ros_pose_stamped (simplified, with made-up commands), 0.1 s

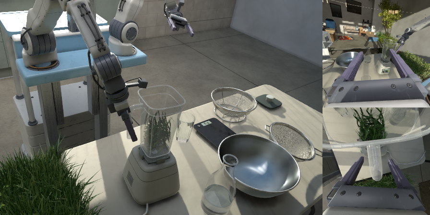R 759 -42 314, 10 31 -95, 94 -34 -1, 75. L 451 389 495, 90 -43 -7, -40 -88 25, 80. Camera 1365 -420 890, -64 52 -56, 57 82 11
right_pose: {position: {x: 0.7592, y: -0.0417, z: 0.3141}, orientation: {x: -0.808, y: -0.566, z: -0.132, w: 0.099}}
right_gripper: {position: 0.0750}
left_pose: {position: {x: 0.4510, y: 0.3893, z: 0.4949}, orientation: {x: 0.728, y: -0.070, z: 0.641, w: 0.233}}
left_gripper: {position: 0.0800}

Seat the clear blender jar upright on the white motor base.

right_pose: {position: {x: 0.7572, y: -0.0484, z: 0.3245}, orientation: {x: -0.808, y: -0.565, z: -0.132, w: 0.099}}
right_gripper: {position: 0.0800}
left_pose: {position: {x: 0.4510, y: 0.3893, z: 0.4951}, orientation: {x: 0.728, y: -0.070, z: 0.641, w: 0.233}}
